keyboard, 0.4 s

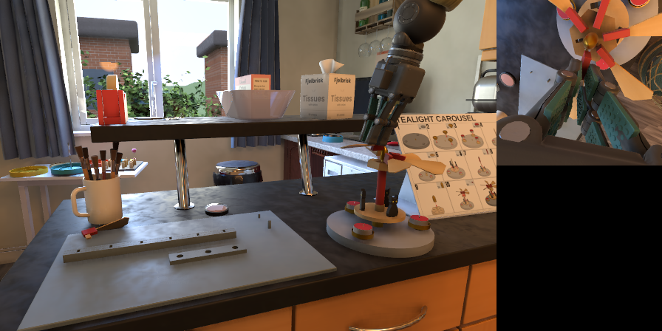R 268 77 662, -23 97 12, 36 20 -91, 7. Base. Camera 311, 0 21 98, 100 0 0

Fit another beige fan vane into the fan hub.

> f5 x7
